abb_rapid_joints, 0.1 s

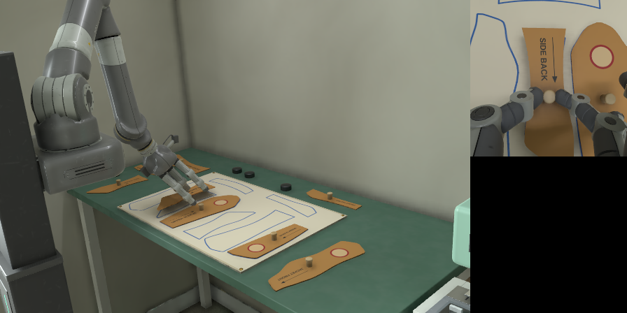R joints -53 46 -12 139 38 -34 113, 444 198 56, 52 -2 -86, 4 -100 4, 13, tips 0 -19 175, 30 97 175, 0 18 178, -30 97 175. Torso joints 865. Base. Camera -289 -1217 660, 53 79 -31, 81 -58 -8
MoveAbsJ [-52.6,46.4,-12.1,138.7,37.7,-33.8,112.9], vmax, fine, tool0;
g_MoveTo 13.1;
Set_thumb [0.0,-18.7,175.4];
Set_index [30.3,97.2,174.9];
Set_middle [0.0,17.7,178.0];
Set_ring [-30.3,97.2,175.5];
Set_torso [864.6];
Set_base [0.0,0.0,0.0];

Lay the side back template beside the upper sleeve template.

MoveAbsJ [-52.9,47.5,-11.9,137.9,38.9,-33.9,113.4], vmax, fine, tool0;
g_MoveTo 0.0;
Set_thumb [0.0,-13.7,173.5];
Set_index [30.3,97.3,174.9];
Set_middle [0.0,9.6,175.5];
Set_ring [-30.3,97.1,175.6];
